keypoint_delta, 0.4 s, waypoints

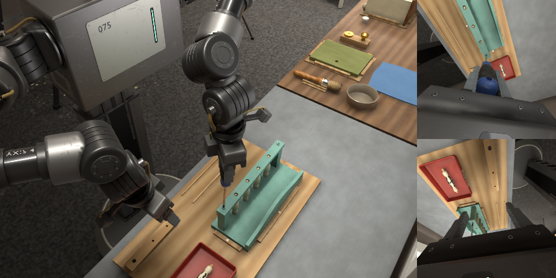R -125 721 442, 19 95 25, -79 0 61, 84. L 26 648 497, -1 100 0, 25 0 -97, 32. Base. Camera 925, -1 74 67, 100 2 0

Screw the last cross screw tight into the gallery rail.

R501500499 L498503495477501535526501467
